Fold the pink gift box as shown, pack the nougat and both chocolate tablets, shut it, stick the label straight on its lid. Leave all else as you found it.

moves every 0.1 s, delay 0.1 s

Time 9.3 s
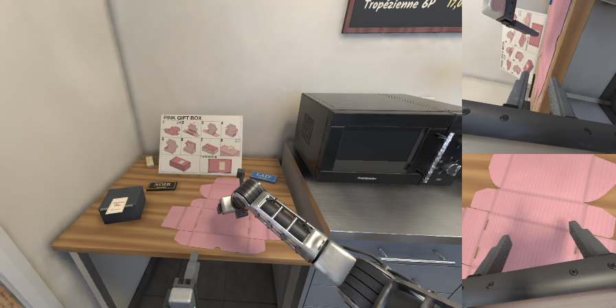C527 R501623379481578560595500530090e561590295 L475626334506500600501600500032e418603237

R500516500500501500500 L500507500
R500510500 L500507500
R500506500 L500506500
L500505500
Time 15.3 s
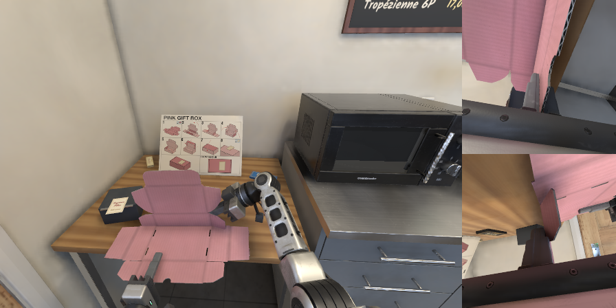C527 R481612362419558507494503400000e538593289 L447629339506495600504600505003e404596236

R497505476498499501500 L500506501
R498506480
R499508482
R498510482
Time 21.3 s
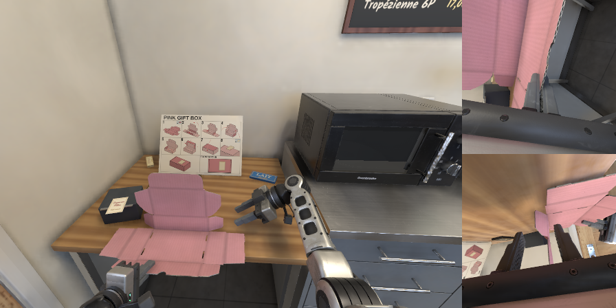C527 R504617364418557504496500400046e549594291 L444628332517548586497587451002e386576238

R495504492500498500500 L494500501473499502500
R495504492500498500500 L495500502472499503500e503458536
R496503493500498500518 L495500503472499503500
R497504492500498500500 L495500503472499503500e513474531
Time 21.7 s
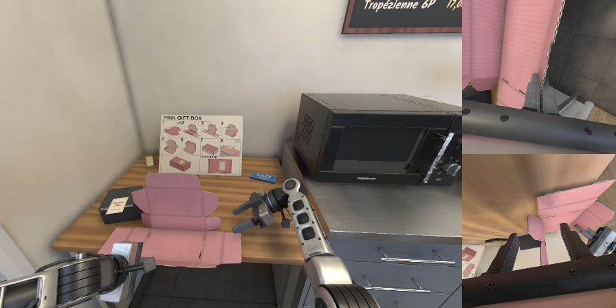C527 R501619361418557501499500400079e549596289 L442627333515578561495562422002e384559253

R498504490500498500517 L496501502471499503500e517485528
R500504489500498500500 L498502501472500503500e522492529
R501504489500498500511 L500502502474500503500
R501504490 L501502501478500503500
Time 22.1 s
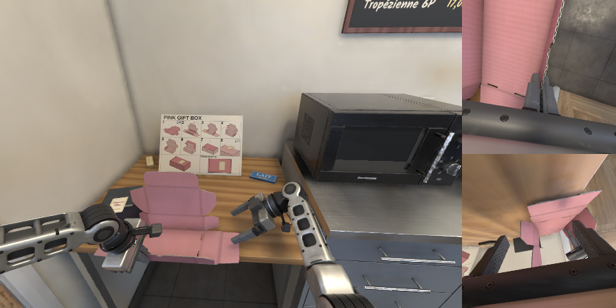C527 R501620356418558499502500400110e548598286 L441626334513596525494526404002e391550265

R501503493500499500500 L501502501482499503500
R500502496 L501503501487499503500
L501504500492500502500
R500500500 L500504499496500502500
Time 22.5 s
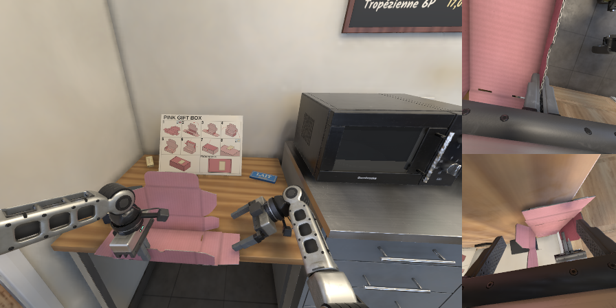C527 R501621354418558498503500400110e549599283 L441626335512599502494502400002e400550274

hold
L500503499
hold
R499501501
R493504502
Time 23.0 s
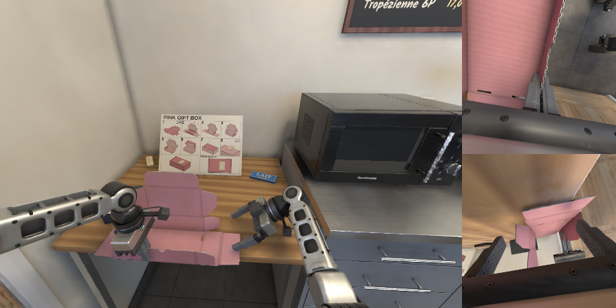C527 R501621354418558498503500400110e549599283 L441626335512599500494501400002e401550275

R486507502500501500500 L500504499499499501500
R481510503500502500500
R477510503500502500500
R474507503 L500503499499500502500
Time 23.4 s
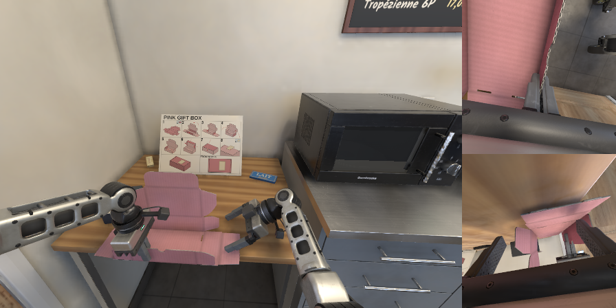C527 R495624355418558499501500400110e546599284 L441626335512599499494500400002e401550275

R476503500500499500500
R489501489500491500500
R501500479500484500500
R505500475
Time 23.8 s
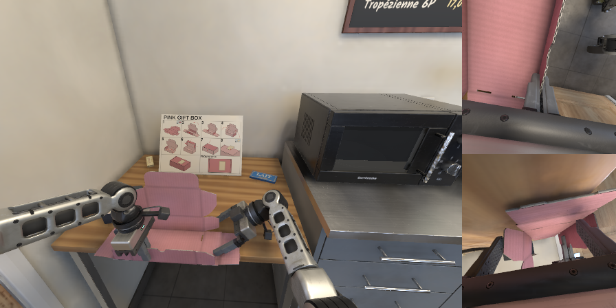C527 R488626352419557492510500400110e542598285 L441626335512599499494499400002e402550275

R503501477500500500500
R499501486499513500500
R496500497499520500477
R496500504500514500500
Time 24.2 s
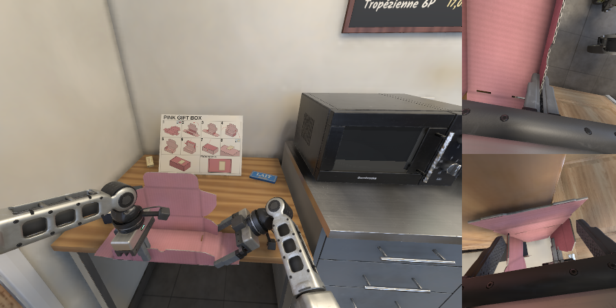C527 R488626344418558498503500400110e542603277 L441626335512599499494499400002e401550275

R496500507500505500464
R494500506
R491500503500500500484
R488500501
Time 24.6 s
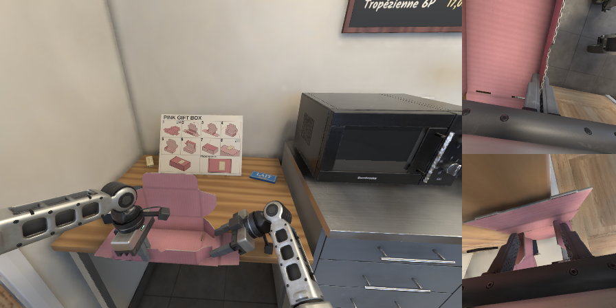C527 R486626346418558505494500400049e540604273 L441626335512599499494499400002e401550275

R486500501500500501490
R484500502500500504484
R483500502501500507489
R483500501501500508500
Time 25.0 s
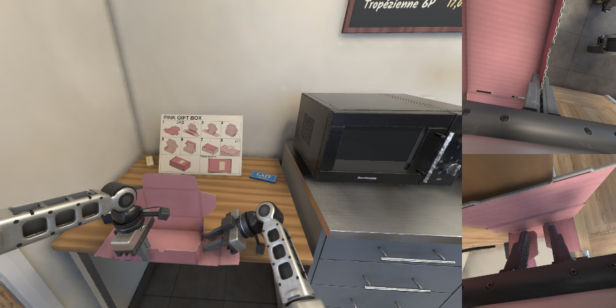C527 R479626347416554505494500400025e537603274 L441626335512599499494499400002e402550275

R483501501500500508516
R484501501500500508500
R485500501501500508535
R488500501501500507500
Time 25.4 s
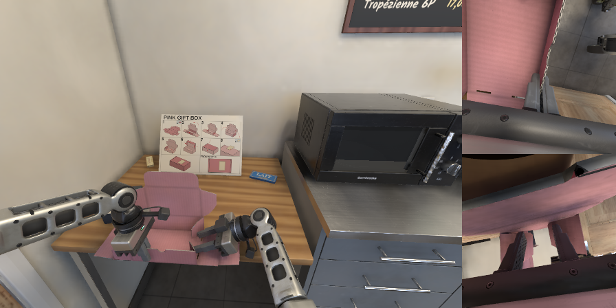C527 R472626347410544505494500400056e534602274 L441626335512599499494499400002e402550275

R491499501500500505512
R493499500500500503500
R496500500500500501507
R498501500
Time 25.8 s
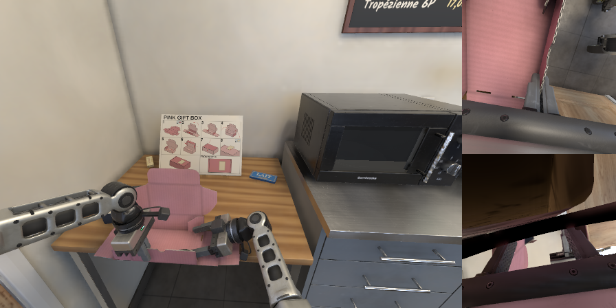C527 R469626348407537505494500400081e532602274 L441626335512599499494499400002e402550275

R499501500500500499490
R501501499500500498490
R505501497500500496490
R511500498499500493490
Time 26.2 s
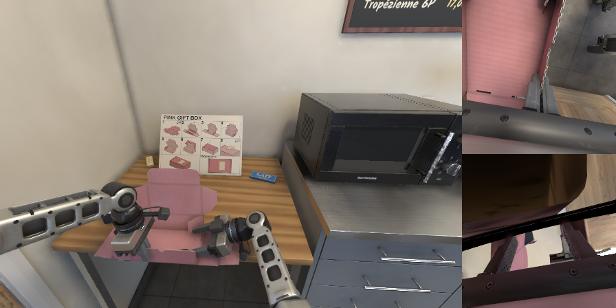C527 R469626347408539505494500400071e532602274 L441626335512599499494499400002e402550275

R515499499499500492460
R520499499500500491490
R523500499500500491469
R521500499499500493500
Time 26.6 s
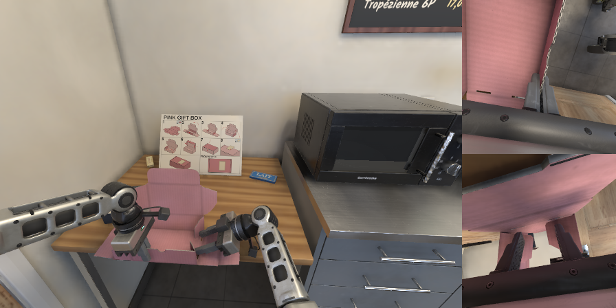C527 R476625347414551505494501400051e535603273 L441626335512599499494499400002e402550275

R516498503499500495500
R510489521
R505482538
R500488545
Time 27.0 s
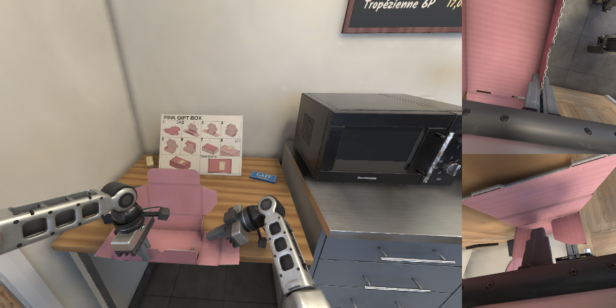C527 R482622353417556505494500400000e538602277 L441626335512599499495499400002e402550275

R496496546
R490499535
R480500516
R481501498
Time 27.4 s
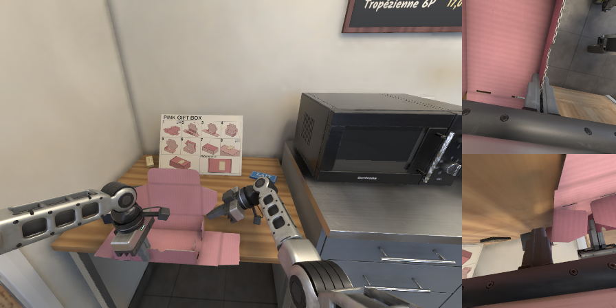C527 R479620369417556504495499400000e538588295 L441626335512599499494499400002e401550275

R490500487
R497501484
R499500485
R499500490
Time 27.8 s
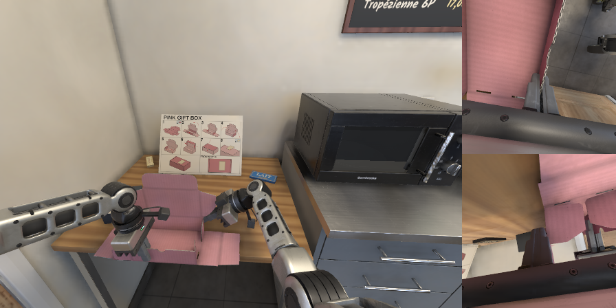C527 R475620364417556505494500400000e535590291 L441626335512599499494499400002e401550275

hold
R505501502
R515501507
R528500504
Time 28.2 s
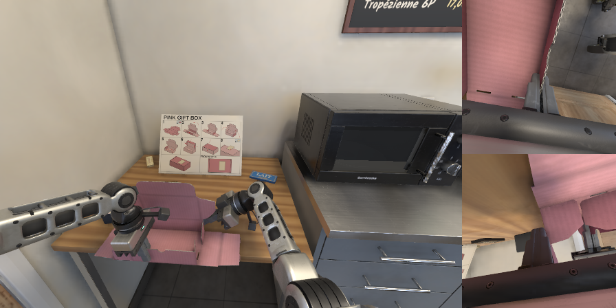C527 R477620363417556505494500400000e535592289 L441626334512599499494499400002e402550275

R538499493
R533500481509497499500
R517499474522493498500
R504499470530490498500
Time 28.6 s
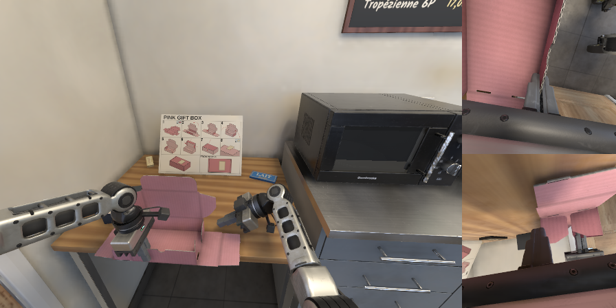C527 R490620359418556508497510401000e542597285 L441626334512599499494499400002e401550275

R501498470532489498500
R502498471532489497500
R502497471532489497500
R501499470532489498500
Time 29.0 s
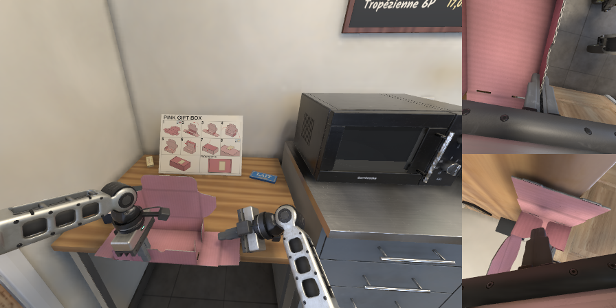C527 R492619345418552522513555418000e546608267 L441626334512599499494499400002e402550275

R498503470532489498500
R495507471532489497500
R492509470532489497500
R492510473529490498500
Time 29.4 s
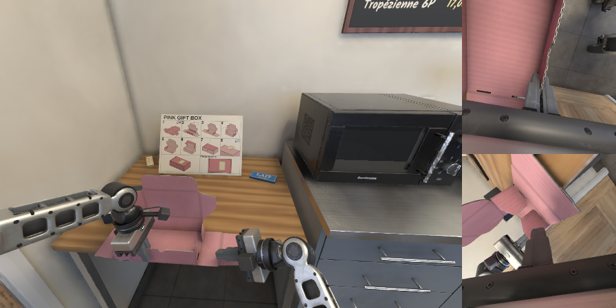C527 R490621332415543532527586457000e552612248 L441626334512599499494499400002e402550275

R493509478524492499500
R496506486515495499500
R499502495506497499500
hold
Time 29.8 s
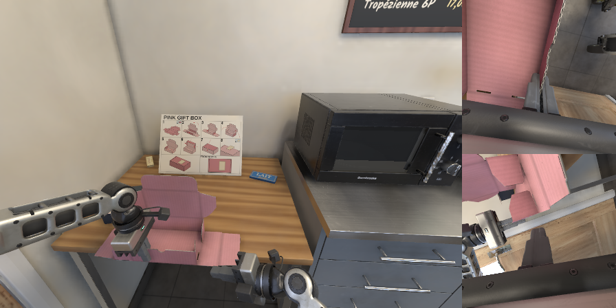C527 R488624324413534535532594487000e556612236 L441626335512599499494499400002e402551275

R500501500500500500500
hold
hold
R499508501502502502500
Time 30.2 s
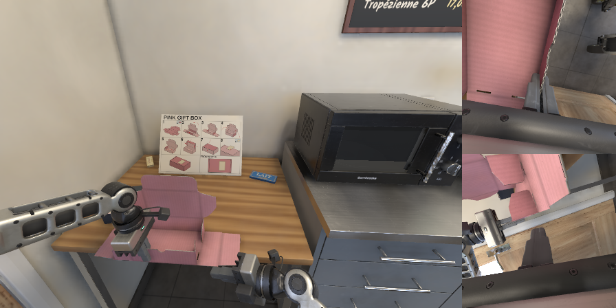C527 R488624324413534534532594488000e557612236 L441626334512599499494499400002e402551275

R499521500505505506500
R500530501506507508500 L500502500501499501500
R500532505505507508500 L500502499502499501500
R500522515503505506500 L500502500502500501500
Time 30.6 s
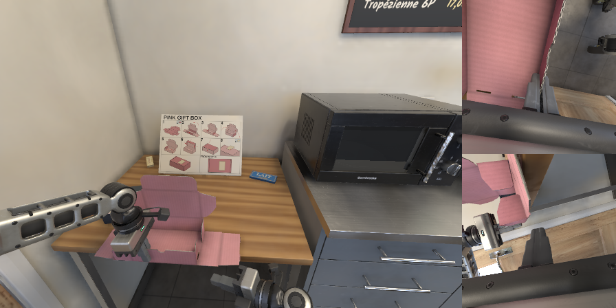C527 R488633324413524543522597492000e555611232 L441626334512599500495500400002e401551275

R501508528 L500502500
R500494527498499496500 L500502500501500502500
R500483514494497488500
R500477505492493482500
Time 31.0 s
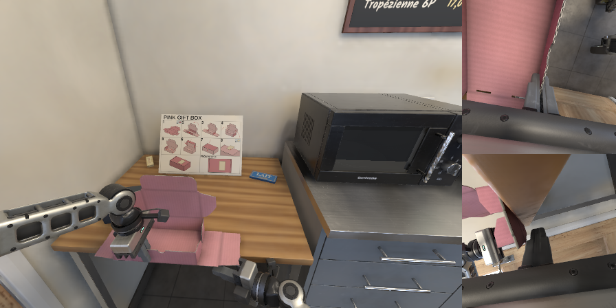C527 R487635334414525544523597491000e553612239 L441626334512599502494503400002e400551274

R500477503491490477500e510497534
R499480505491488477500
R498482507493486479516
R494483508496486486500
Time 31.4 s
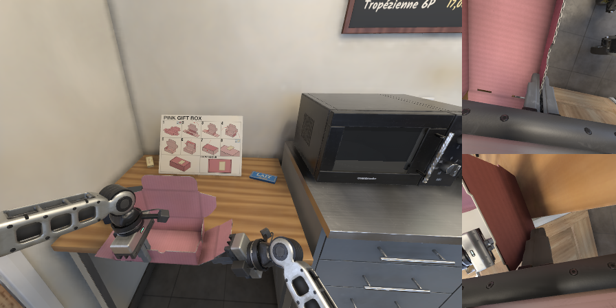C527 R487626336421556526555583486000e558611253 L441627334513599502494503400002e400551274

R489482509498486494517
R486484508499488498500
R486487506500491500500
R486490504500494498500
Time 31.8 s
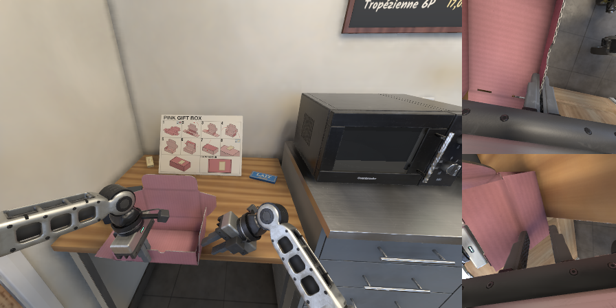C527 R482619339424565510565576496032e556606271 L441626334513599502494503400002e400551274

R485493502500498493500
R484496501499500489500
R484499500499501486500
R488501500499501486500
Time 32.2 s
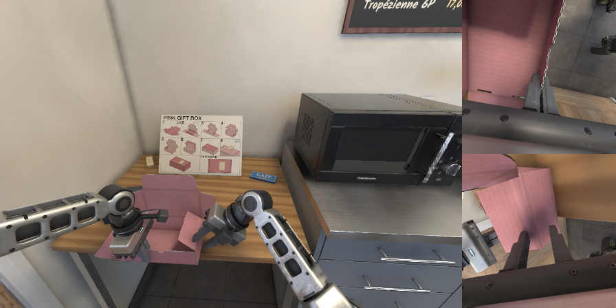C527 R477616340433574506574567498032e551602279 L441627334513599502495503400002e400551274

R493501500499500489500
R498503500499500489500
R499505501499501488495
R499507501499501486500
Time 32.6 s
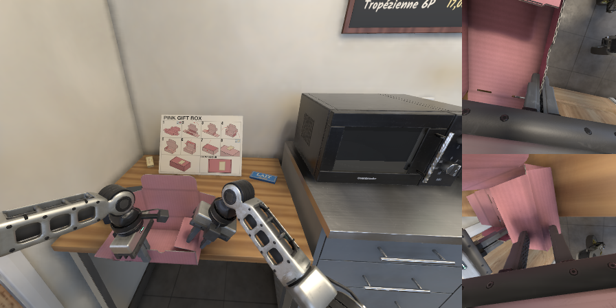C527 R474617340448585506585552497032e546598285 L441627334513599502495503400002e400551274

R500509500499501483493
R502510500499501482500
R502511500499500482493
R503512500498500482500
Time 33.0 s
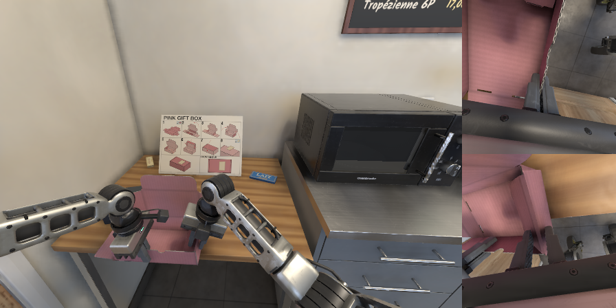C527 R475620340471596505596529495014e541593290 L441627335512599502495503400002e400551274

R502513500498501483500
R504511509507502485500 L501502501499500501500
R505507522521502487500 L501501503
R506506532530502491500 L500502505498500502500
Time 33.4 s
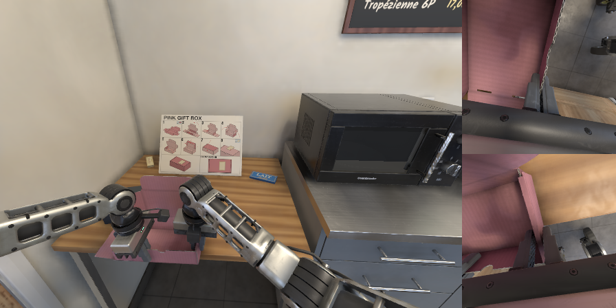C527 R476623343495599513600506494014e534588294 L442626335512599502495503400002e400551274

R505505535533501495500 L499502505
R505505535533501496500 L498503504497501501500
R506505534533501496493 L498502503
R505504526525500497500 L498502502
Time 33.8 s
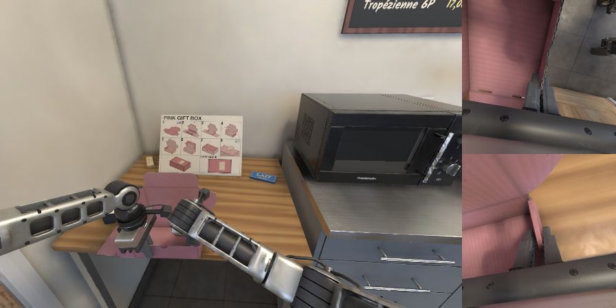C527 R476624356503582557600501494013e538590293 L442626338512599501496501400002e403551276

L500503498
R505505508504502499500
hold
hold
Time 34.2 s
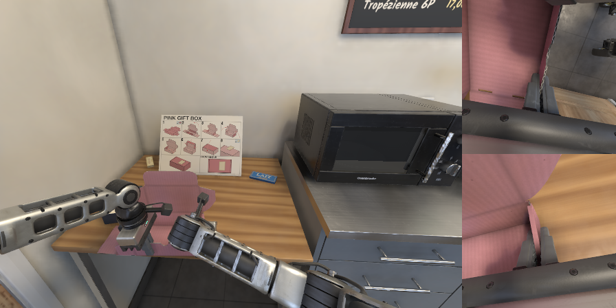C527 R476624360502572569600501496007e540592291 L442626339512599502498502400002e404551277

R505506506
R505509506
R505513506500503499500
R505517505
R505520505
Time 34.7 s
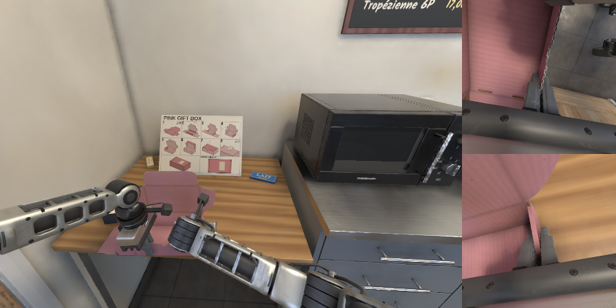C527 R476625360502571570600501496008e540592291 L442626340512599502498503400002e404551277

R506520504
hold
hold
R505510502
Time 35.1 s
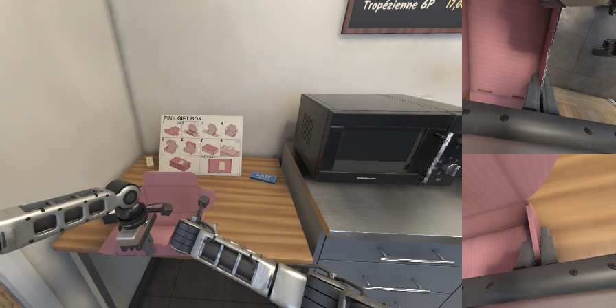C527 R476627361501571570600502496007e540593291 L442626340512599502498502400002e404551277

R505507502499503498506 L500502495496503501511
R505506502
R504506502499502499500 L500501498498503500500
hold
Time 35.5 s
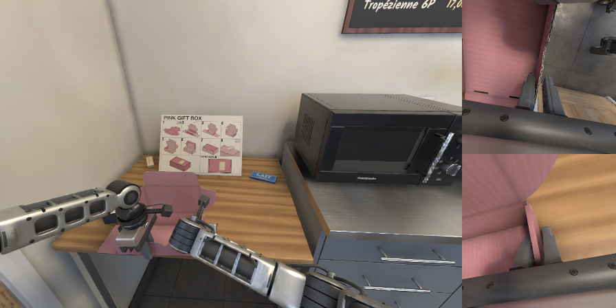C527 R477627361504572570600500495013e540592291 L442627338511599500496500400013e404551277

R502504501 L500498500499501499500
R502501501 L498485500499501493500
R502498502 L496471500499499486504
L498464499498490482500e480492486
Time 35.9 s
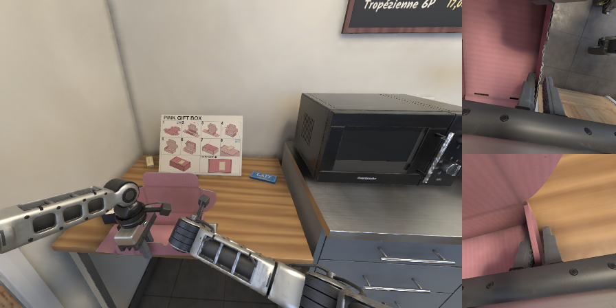C527 R477627360504572569600500495014e540592291 L441624338516599498494499400013e403551276

R500499500501501500487 L503467499497480480506e480494485
L508479499495472483500
L511491498493467487505
L512496497492466489500
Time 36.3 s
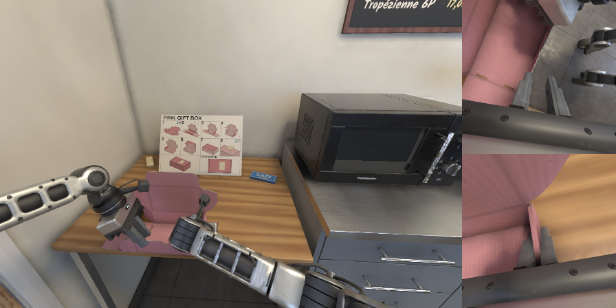C527 R478626361505572569600500494006e540592291 L442611338541591503521494402023e395549269

L511496498492466489505
L511497498492466489500e488499487
R501500501500499500500 L511497498492466490506
R506500506500495500500 L510496499492466490500
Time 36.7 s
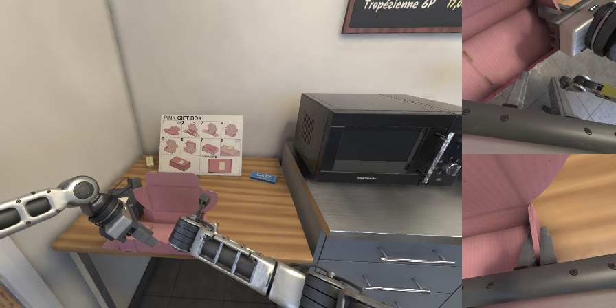C527 R478626361505572569600500493006e540592291 L448609336551584517564476427033e389550263

R512500513500491500500e522497507 L510496499492466489505
R519500519500488500500 L510497498492465489500
R522500522500485500500 L509497498492465490505
R524500523500484500500 L507497498491466489500
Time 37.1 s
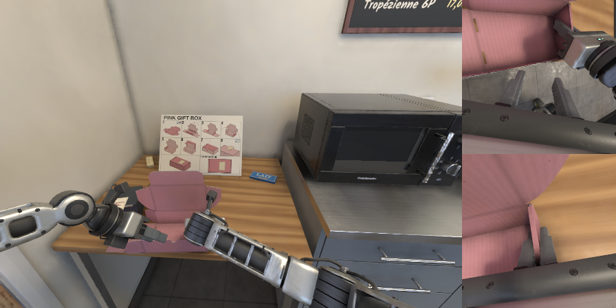C527 R483626366496572570600500506006e548592293 L452608336550579534586458471044e385548258

R524500523500484500500 L506498499490467488507e499494500
R524500523500483500500 L503500500487468487500
R524500522500484500500 L499502501483471485506
R520500519500487500500 L495504501480473483500
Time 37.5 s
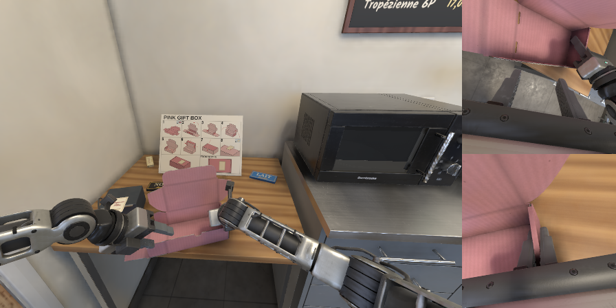C527 R493626376479572566595500531006e562588296 L454607335544577546579443521056e384546258

R515500515500490500500 L493506502479475482506
R508500508500494500500 L492505502479476482500
R503500502 L493505502480477482506
L493505503480477481500
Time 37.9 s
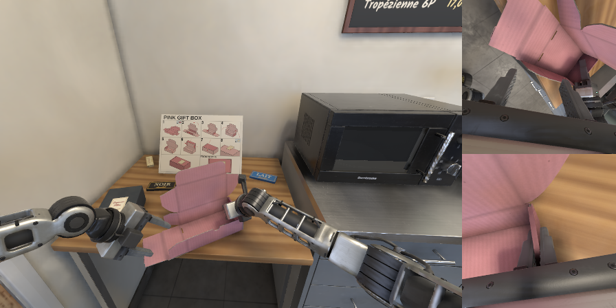C527 R500626382469572562589500545006e569584298 L452609336548579539546440565068e385549257

L492505503479476481506
L493504503479477482500e501504500
L493504504480477482507
L493504504480477482500
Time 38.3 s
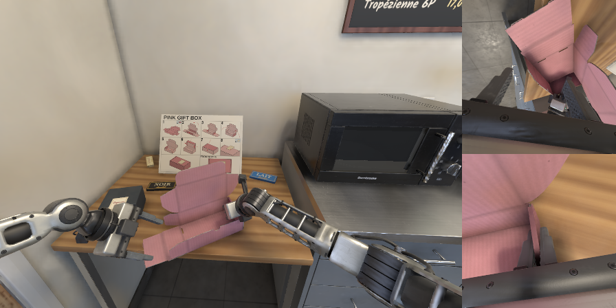C527 R500626382469572562589500545006e569584298 L448611337557575533502458591080e385552257

L492506505480478482514
L489514514483483481500
L487524522488489482510
L487527524495497486500
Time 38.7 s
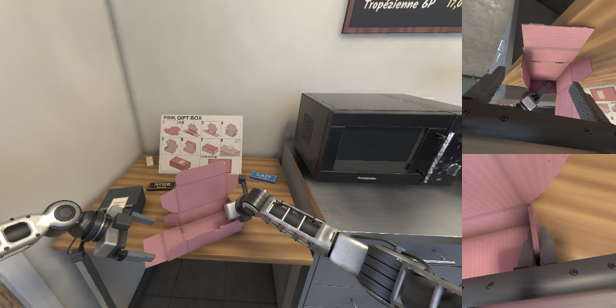C527 R500626382469572562589500545006e569584298 L445614341567567532464491593101e387558257

L490524521500503491500
L494515513502503496500
hold
R500500500
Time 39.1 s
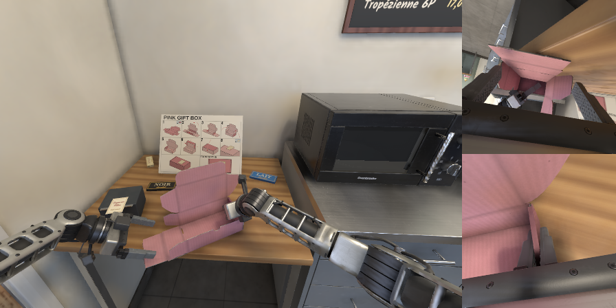C527 R500626382469572562589500545006e569584298 L441624349577557529464501593110e399568265

hold
hold
R500500498 L502502503500499500500
R500500496499500500500 L506505506
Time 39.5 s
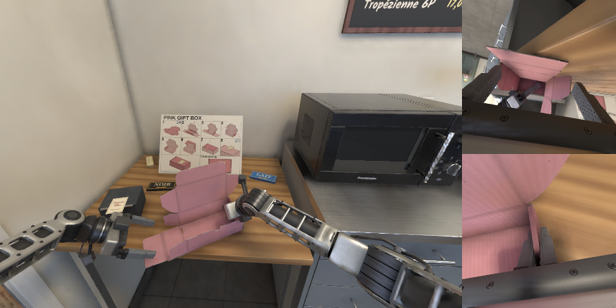C527 R500626382469572562589500545006e569584298 L440624349576557530464500593110e399568265

R500501495 L511506508500498500500
R500501495 L514504510
R500502494 L516502510
R500502495499500500500 L515501507500501500500
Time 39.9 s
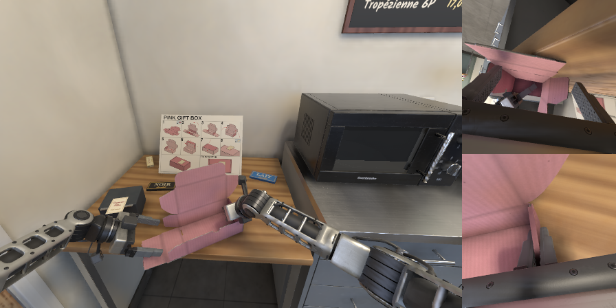C527 R500626380469572562589500545006e570585297 L445626353576557531462500592110e403569268

L511500494500508500500
L506500482500515500500
L505500477500511501500e490497494
L507501477500501501500e475498481
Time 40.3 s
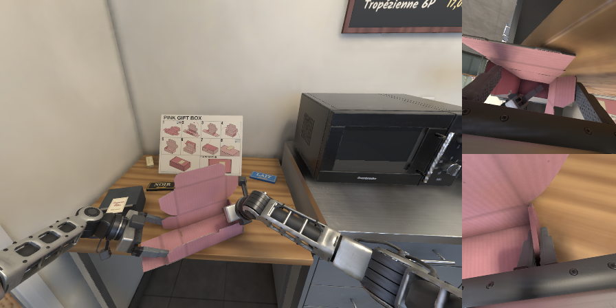C527 R500626379468572562589500545006e571585297 L449626351579557522473500596110e407570271

R500502499499500500500 L506501486500488500500e469499473
L504500497500479499476
L502499504500485499500
L501499507500495500465
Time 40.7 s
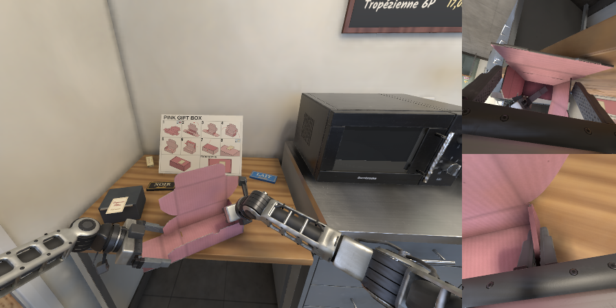C527 R500626379468572562589501545006e571585297 L452626345575558533459500591096e395569261

L504500507
L507500506500500500483
L511500506
L512500507500500499490
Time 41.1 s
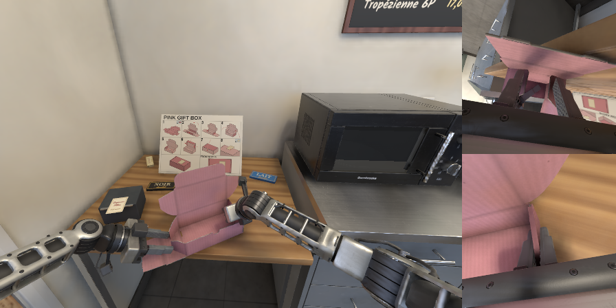C527 R500626379468572562589501545006e571585297 L454626347573557537455500589044e396569262

L513500507501500497484
L515500507503500494488
L515501507504500493500
L516501508504500493516
